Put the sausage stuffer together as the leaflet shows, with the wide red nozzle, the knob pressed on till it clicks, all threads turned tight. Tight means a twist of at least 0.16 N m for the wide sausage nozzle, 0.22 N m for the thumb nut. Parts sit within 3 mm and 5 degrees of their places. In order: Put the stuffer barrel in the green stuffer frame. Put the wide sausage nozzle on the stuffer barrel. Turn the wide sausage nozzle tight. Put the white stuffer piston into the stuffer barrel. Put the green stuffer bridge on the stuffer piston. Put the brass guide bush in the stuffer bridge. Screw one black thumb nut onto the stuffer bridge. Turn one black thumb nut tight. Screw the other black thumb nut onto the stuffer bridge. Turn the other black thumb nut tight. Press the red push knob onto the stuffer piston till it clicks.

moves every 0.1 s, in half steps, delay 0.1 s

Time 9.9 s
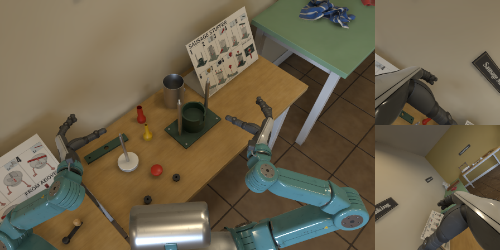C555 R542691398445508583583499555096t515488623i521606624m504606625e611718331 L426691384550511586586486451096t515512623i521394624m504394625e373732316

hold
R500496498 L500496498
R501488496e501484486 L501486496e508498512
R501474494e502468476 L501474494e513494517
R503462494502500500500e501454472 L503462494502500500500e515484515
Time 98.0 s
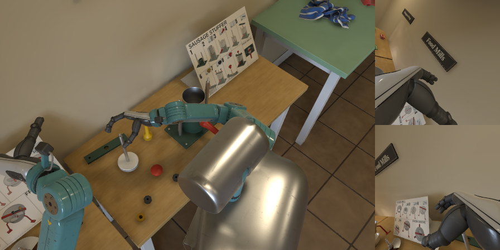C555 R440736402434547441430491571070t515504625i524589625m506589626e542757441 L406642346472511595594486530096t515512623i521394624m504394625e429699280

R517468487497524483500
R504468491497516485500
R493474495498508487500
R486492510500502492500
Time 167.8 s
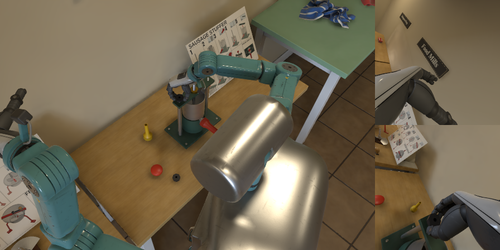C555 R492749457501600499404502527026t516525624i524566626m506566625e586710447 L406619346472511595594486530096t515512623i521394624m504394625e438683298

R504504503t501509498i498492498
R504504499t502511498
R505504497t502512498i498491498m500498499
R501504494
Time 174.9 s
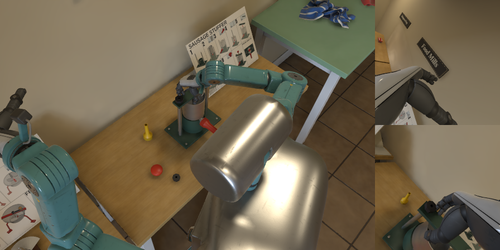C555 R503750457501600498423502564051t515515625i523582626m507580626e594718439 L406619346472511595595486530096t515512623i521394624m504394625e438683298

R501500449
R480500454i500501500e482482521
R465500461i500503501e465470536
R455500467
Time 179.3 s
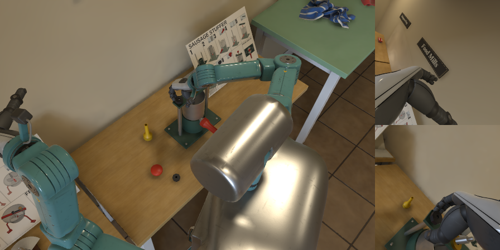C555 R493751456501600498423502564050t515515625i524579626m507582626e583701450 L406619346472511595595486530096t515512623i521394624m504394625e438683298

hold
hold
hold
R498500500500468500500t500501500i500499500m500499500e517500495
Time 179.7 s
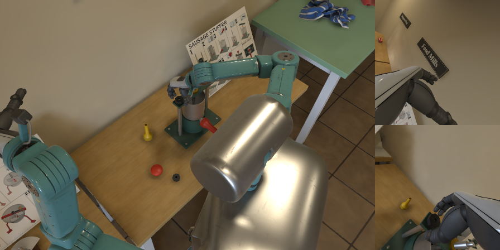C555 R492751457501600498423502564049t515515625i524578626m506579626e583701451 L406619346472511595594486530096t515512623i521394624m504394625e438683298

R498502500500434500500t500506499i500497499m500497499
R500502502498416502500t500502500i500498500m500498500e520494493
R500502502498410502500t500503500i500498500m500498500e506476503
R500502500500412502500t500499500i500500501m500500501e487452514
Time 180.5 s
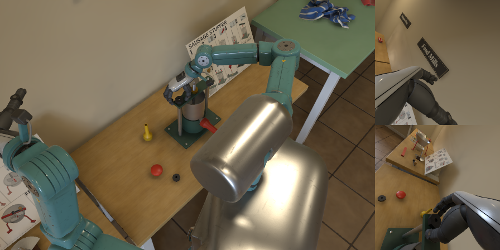C555 R491752457502600499403501474043t515518624i524576626m506576625e581688453 L406619346472511595594486530096t515512623i521394624m504394625e438683298

hold
R500502500
hold
hold
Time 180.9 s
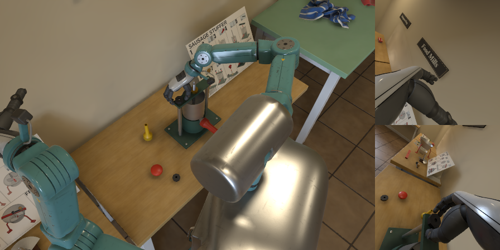C555 R491752457502600498404501473042t515519624i524575626m506576625e581688453 L406619346472511595594486530096t515512623i521394624m504394625e438683298

Rt500504500i500496500m500496500
Rt500509500i500490500m500490500
Rt500506500i500494500m500494500
Rt501512498i499494499m500495499
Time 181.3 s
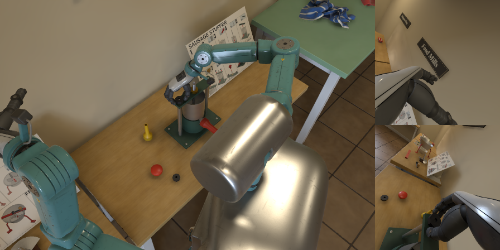C555 R491752457502600498404501473029t515524625i524568626m506569625e581688453 L406619346472511595594486530096t515512623i521394624m504394625e438683298

Rt502523493i498489497m500490496
Rt502523493
Rt502524492i499488496m500490496
R498498500t502524492i499487496m499489496
Rt502526491i498486496m499487496
Rt503527490i498486496m499487495
Rt503529490i498486496
Rt503530489i498485496m500487495
R500498500500510500500t503531488i498485495m500486494
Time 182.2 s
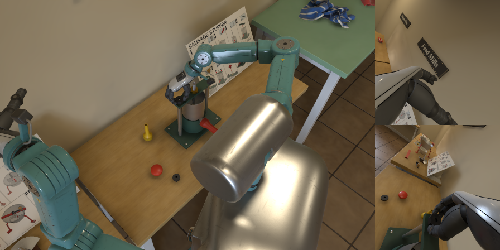C555 R491752457502600498404501473024t515527624i524566625m506567625e581688453 L406619346472511595594486530096t515512623i521394624m504394625e438683298

R498500500500526500500t503530489m500487495
R498500500500536500500t503528490i498487496m500488495
R500498500500538500500t503526491m500489496
R500500500500538500500t503525492i498489497
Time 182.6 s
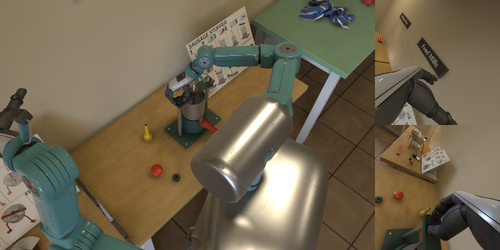C555 R491752457502600498400502491024t514527624i524566625m507567625e585695451 L406619346472511595594486530096t515512623i521394624m504394625e438683298

R500500500500540498500t503524492m499490496
R500500500502540498500t503523492i498490497
R500500500502538500500t503522493
R500498500500538500500
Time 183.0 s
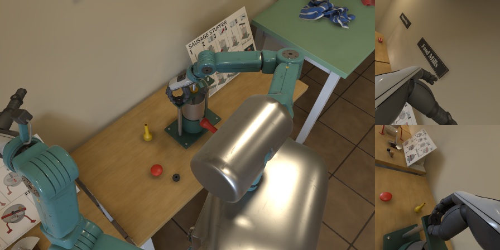C555 R491752457502600499402502519025t515527624i524566625m506567625e586698450 L406619346472511595594486530096t515512623i521394624m504394625e438683298

R500498502500538500500t503523492i498489496
R498498502500538500500
R498498500500538500500t503525492i498488497m500489496
R498498500500538498500t503527490i498487496m500488495
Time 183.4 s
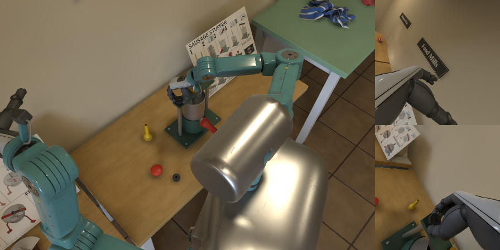C555 R491752457501600498411502545025t515527624i524566625m506567625e585696451 L406619346472511595594486530096t515512623i521394624m504394625e438683298

R500498502500540498500t503528490
R500498502500540500500e458406519
R500498502500538500500t503527490
R500498502500538500500
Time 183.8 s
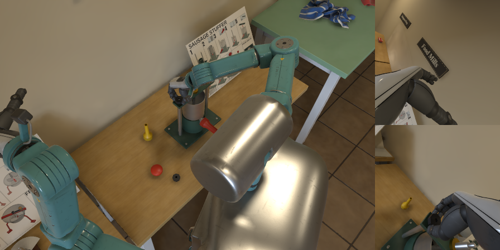C555 R491752457501600498427502568025t515527624i524566625m507567625e577680454 L406619345472511595594486530096t515512623i521394624m504394625e438683298

R500498502500540500500
R500498502500540498500
R500498500500538498500t502526491m499489496
R500498500500538498500
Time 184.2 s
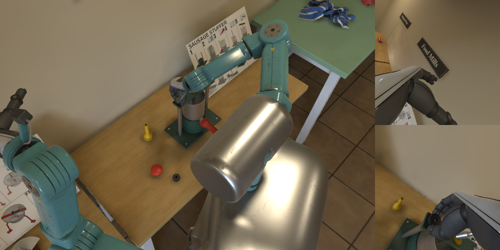C555 R491752457501600498448503585025t515527624i524566625m507567625e566670455 L406619346472511595594486530096t515512623i521394624m504394625e438683298

R500498500500538500500
R500498500500532500500t503525492i499488497
R500498502500522500500
R500498502500516498500
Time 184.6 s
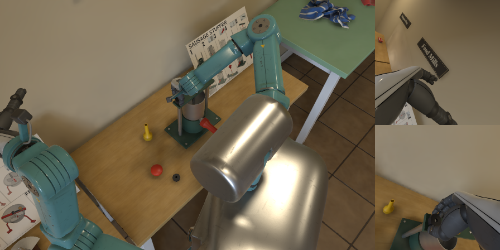C555 R491752457501600498470502595025t514527624i524566625m506567625e558667455 L406619346472511595594486530096t515512623i521394624m504394625e438683298

R500498500500514498500
R500498500500512500500t504523492i498490497m500490496
R500500500500512500500t504523493i498491497
Rt504522493
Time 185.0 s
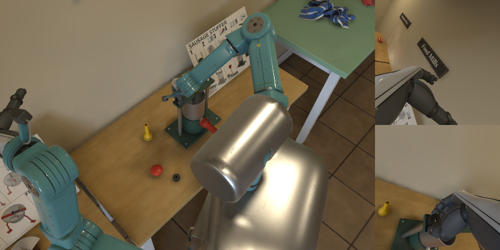C555 R491752457501600498479502598025t514527624i525565625m506567625e555666454 L406619346472511595594486530096t515512623i521394624m504394625e438683298

R500498500500504498500
R500498500500502500500t505523492i498490497
hold
Rt505524492i498489497m499489496
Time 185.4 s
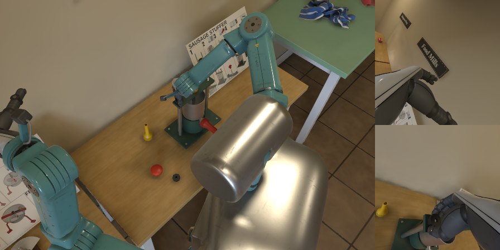C555 R491752457501600498482502598025t514527624i524566625m507567625e554666454 L406619346472511595594486530096t515512623i521394624m504394625e438683298

hold
Rt505525492
R500498502
hold
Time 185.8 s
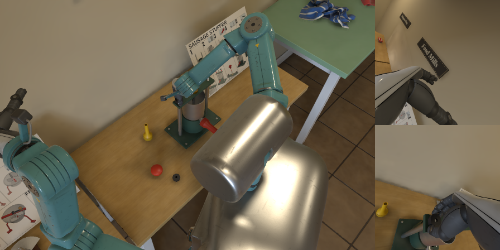C555 R491752457501600498482502598025t514527624i524566625m506567625e554666454 L406619346472511595594486530096t515512623i521394624m504394625e438683298

hold
R500496502500500500500t503517496i498493498m500493498
R500496502500496500500t501504499i500498499m500498499
R500498502500494500500t500499500i500501500m500501500
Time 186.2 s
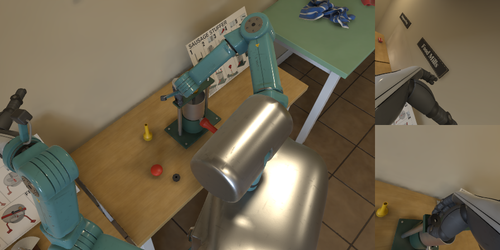C555 R491752457501600498480502598026t515526625i524566625m506567625e555666454 L406619346472511595594486530096t515512623i521394624m504394625e438683298

R500498500500492500500i500502500m500502500
R500498500500486500500t500499500i500502500m500503500
R502500500500478500500t500499500i500503500m500503500
R502500500500460500500t500494499i500507500m500507500
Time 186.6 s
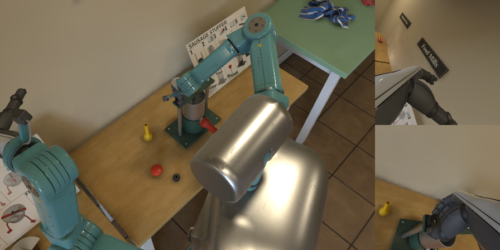C555 R491752457501600498471502596031t515523625i524569625m506570625e559667455 L406619346472511595594486530096t515512623i521394624m504394625e438683298

R502500500498442500500t500493499m500505500
R502500500498436502500
R502500500500436502500t500499500
R500502500500436500500e586622486
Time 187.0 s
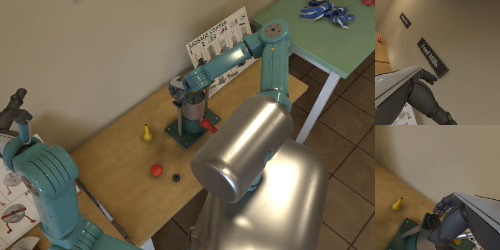C555 R492751457501600498434503575043t515517624i524575625m506575625e575677454 L406619346472511595595486530096t515512623i521394624m504394625e438683298

R498502498500432500500e570640476
R500502498500430502500
R502502500500426502500
R502502502500420500500
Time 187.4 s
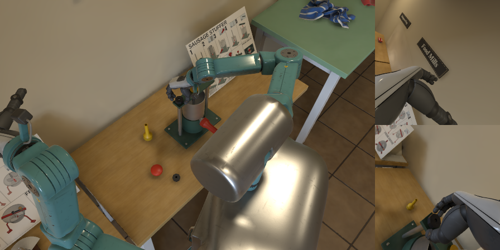C555 R491752457502600498406502534042t515518624i524575625m506575625e586699450 L406619346472511595595486530096t515512623i521394624m504394625e438683298

R500500502500416500500
R500498500500418502500
R500498500500432502500
R500498502500462502500
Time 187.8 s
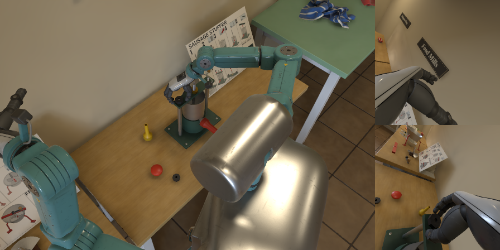C555 R491752457502600498402502479042t515518624i524575625m506575625e583691452 L406619346472511595594486530096t515512623i521394624m504394625e438683298

hold
hold
R500500498
hold
hold
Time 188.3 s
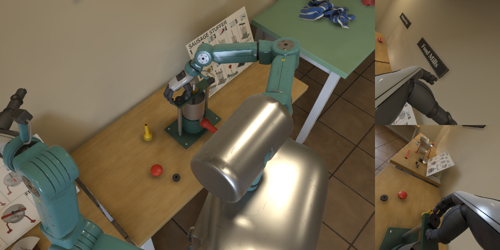C555 R491752457502600498404501474042t515518624i524575625m506575625e581689453 L406619346472511595594486530096t515512623i521394624m504394625e438683298

R500502498
hold
R500502498
hold
hold
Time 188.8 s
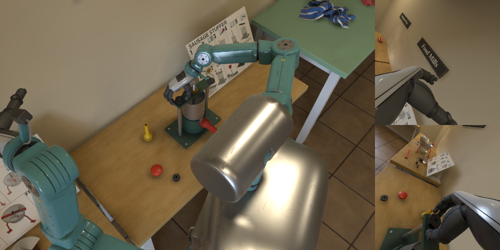C555 R491752457502600498403501474042t515518624i524575625m506575625e582689453 L406619346472511595594486530096t515512623i521394624m504394625e438683298

Rt500501500i500499500m500499500
Rt500506500i500494500m500494500
Rt500512500i500489500m500488500
Rt500506500i500495500m500495500
Rt501511498i499495499m500496498
Rt502523493i498491497m500490496
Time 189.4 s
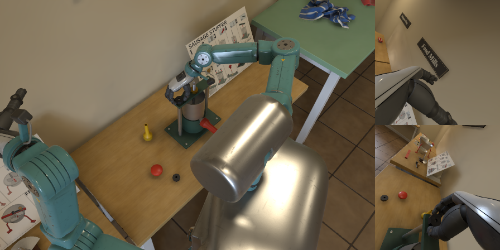C555 R491752457502600498404501474026t515526624i524567625m506568625e582689453 L406619346472511595594486530096t515512623i521394624m504394625e438683298

Rt504535486i497484495m499484493
Ri498484495m499484493
Rt504535485i498482494m499482492
hold
Rt503533486i497484494m500483493
Rt503531488i497485495m500484494
R498498500500504500500t502527490i498487496m500486495
R498500500500518500500t502526490i498488496
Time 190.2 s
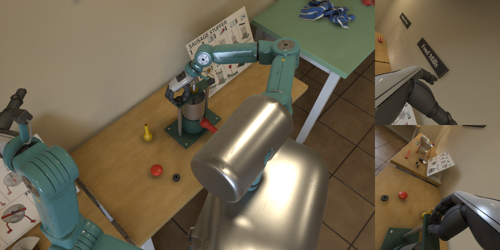C555 R491752457502600498403501475024t515528624i524565625m506567625e582689453 L406619346472511595594486530096t515512623i521394624m504394625e438683298

R498500502500532500500t502525492i498489497m500487496
R500498502500540500500t502524492m500488496
R500500502502540500500t503523492i499490497
R500500502502540500500t503522493
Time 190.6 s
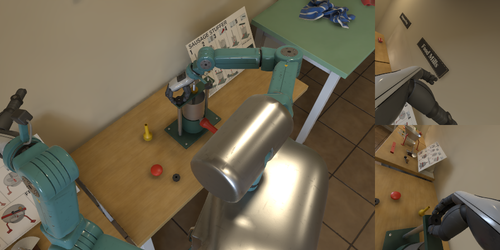C555 R491752456502600498400502499024t513527624i524565625m507568625e586697450 L406619345472511595594486530096t515512623i521394624m504394625e438683298

R500500502500540500500
R500500502500540498500
R500500502500540498500t505522493
R499500504500540498500i498491498
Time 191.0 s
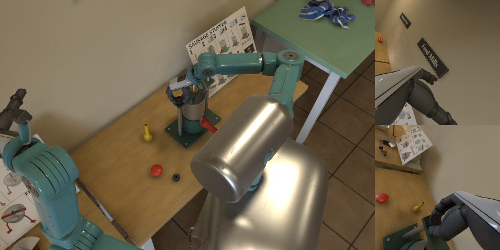C555 R491752456502600498404502527024t512527624i525565625m507568625e586699450 L406619345472511595594486530096t515512623i521394624m504394625e438683298

R501500504500540500500
R502500502502540500500
R502500502502538498500t507522493
R501500504500530498500e481460513
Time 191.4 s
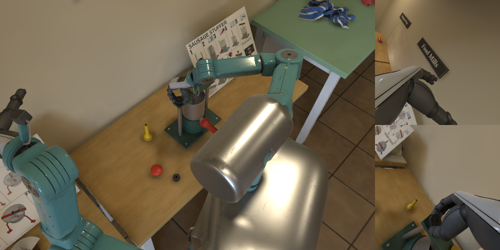C555 R491752456501600498414502552024t510527624i525564625m507568625e584696451 L406619345472511595594486530096t515512623i521394624m504394625e438683298

R503500505500520498500t510521494i498493498
R500500500500498500500
hold
hold
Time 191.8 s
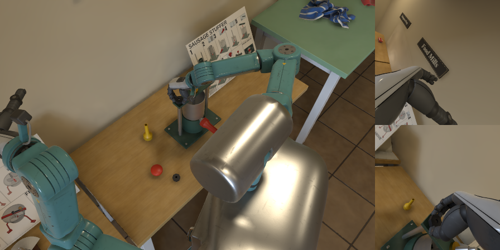C555 R491752456500600498416501554024t511527624i524564625m507568625e584694452 L406619346472511595594486530096t515512623i521394624m504394625e438683298

hold
Rt511521493
Rt509517495i498494498m499490496
Rt503507499i499498500m499496499
Rt500499500i500501500m500501500
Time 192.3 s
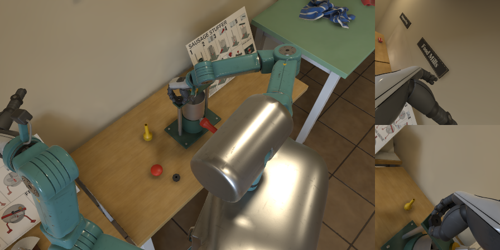C555 R491752456501600498416502554025t511526624i524564625m507568625e584694452 L406619346472511595594486530096t515512623i521394624m504394625e438683298

R502500500t500499500i500501500
Rt500499500i500502500m500502500
Rt500498500i500502500m500502500
Rt501495500i500506500m500505500
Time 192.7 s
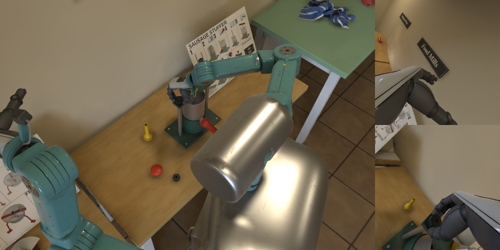C555 R491752456501600498416502555030t511524624i524567625m507571626e584694451 L406619346472511595594486530096t515512623i521394624m504394625e438683298

Rt502493500i500510500m500507500
Rt503495501i499509500m500504500
Ri499504500
Rt502500500
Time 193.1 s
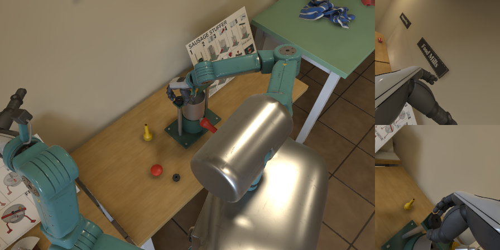C555 R491752456501600498416502555043t514518625i523576625m507576626e584695451 L406619346472511595594486530096t515512623i521394624m504394625e438683298

Ri500499500
Rm499499500
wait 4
R500500502
hold
hold
hold
R500480500t501495500i500504500m500505500
R500460500t501489500i500510500m500511500
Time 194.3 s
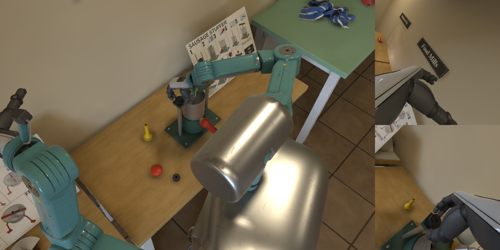C555 R491752457501600498416502555042t515519624i524576625m506576626e584695451 L406619346472511595594486530096t515512623i521394624m504394625e438683298

R500444500t500484500i500515500m500515500
R500438500t500482500i500517500m500517500
R502436498500496500500t500485500i500514500m500514500
R505444495500492502500
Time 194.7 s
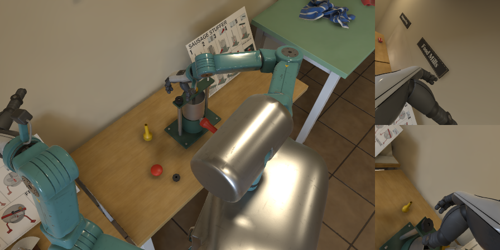C555 R491740457501600498416502555079t515500625i524594626m506594626e584696451 L406619346472511595594486530096t515512623i521394624m504394625e438683298

R510466488497488504500t500497500m500503499
R516490481497482507500
R525518466496476511500
R533542455493472513500
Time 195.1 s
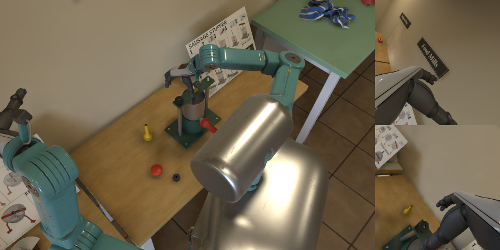C555 R493734453497600497411498545090t515494625i524600626m506599625e589707446 L406619346472511595594486530096t515512623i521394624m504394625e438683298

R537560446493468513500
R535572442493466513500
R529582440496466511500
R525588442496466509500
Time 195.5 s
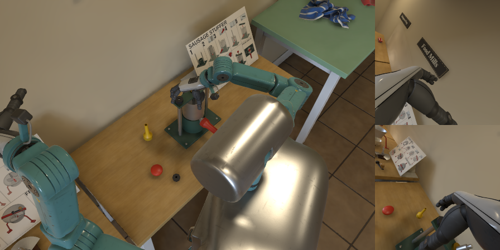C555 R500747442488599490403491524090t515494625i524599626m506599625e599724431 L406619346472511595594486530096t515512623i521394624m504394625e438683298

R519592442499466506500
R511592441501466504500
R499592441504466501500
R491590439507466497500
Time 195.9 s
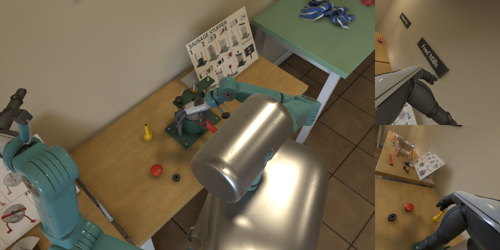C555 R503766429487598487401487500090t515494625i524599626m506599625e603728423 L406619346472511595594486530096t515512623i521394624m504394625e438683298

R477582439512466492500
R467572439514466490500
R457560435514468488500
R456554433514468490500
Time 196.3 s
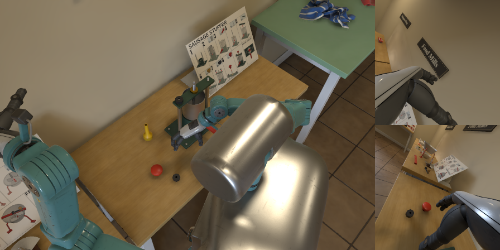C555 R498783417495600493404494474090t515494625i524599626m506599625e592734427 L406619346472511595594486530096t515512623i521394624m504394625e438683298

R461552436511470494500
R470550442507472497500
R481544460502480498500
R490536478500486500500
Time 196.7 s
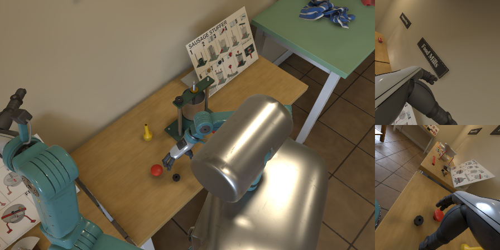C555 R491794404500600500411500455090t515494625i524599626m506599625e581742425 L406619346472511595594486530096t515512623i521394624m504394625e438683298

R496522491
hold
R500500500
hold
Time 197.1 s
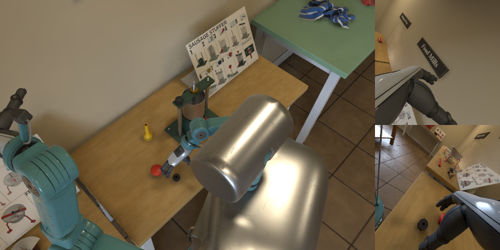C555 R490797402500600500413500451090t515494625i524599626m506599625e580743425 L406619346472511595594486530096t515512623i521394624m504394625e438683298

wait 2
R496518497t500505500i500495500m500494500
R493536495500502500500t500511500i500490500m500488500
R491548494500504500500t500511500i500489500m500488501
R491550494t500510499i500490499m500488500
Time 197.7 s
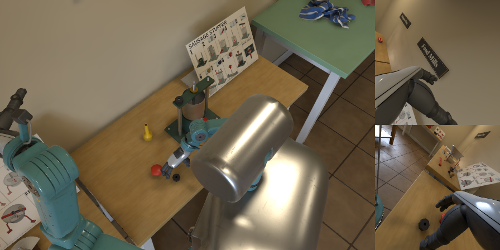C555 R489802402500600500412500452074t515502625i524592626m506591625e579745422 L406619346472511595594486530096t515512623i521394624m504394625e438683298

R493546497t500510500i500490500m500488500e490520476
R496540499t500511500i500489500m500488500e492516480
R498536498500502500500t500511500i500488500m500488500e494510487
R498530500t500510500i500488500m500488500e495506493
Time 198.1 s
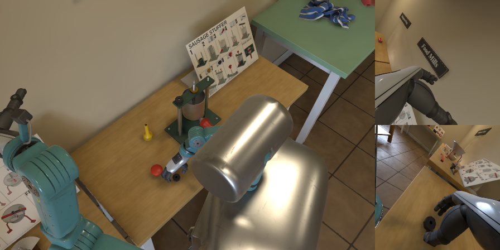C555 R488812401500600500412500453047t515515625i524578626m506576626e577748418 L406619346472511595594486530096t515512623i521394624m504394625e438683298

R500518500t500509500i500489500m500495500
Rt500509500i500495500m500495500
Rt500503500i500496500
Ri500497499m500498499
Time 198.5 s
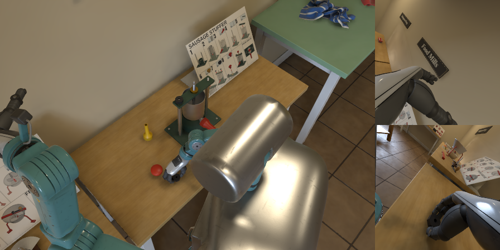C555 R487815401500600500411500453028t515524625i524568626m506567626e577749418 L406619346472511595594486530096t515512623i521394624m504394625e438683298

Rt501507498i499494499m500496498
R500502500t501514496i499493498m500494497
Rt502516496i499493498
Rt502516496i499491498m500493498
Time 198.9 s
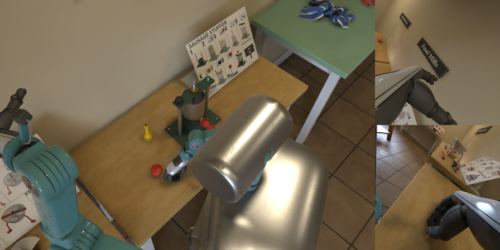C555 R488815401500600500411500454026t515525624i524566625m506566625e577749418 L406619346472511595594486530096t515512623i521394624m504394625e438683298

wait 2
Rm500493498
hold
Rt502514497m500494498
Rt501509498i499494498m500496499
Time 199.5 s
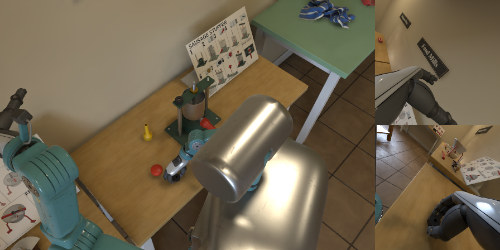C555 R487815401500600500411500454025t515525624i524566626m506565625e577749418 L406619346472511595594486530096t515512623i521394624m504394625e438683298

hold
hold
R500482500t502509498
R500462500t502510498
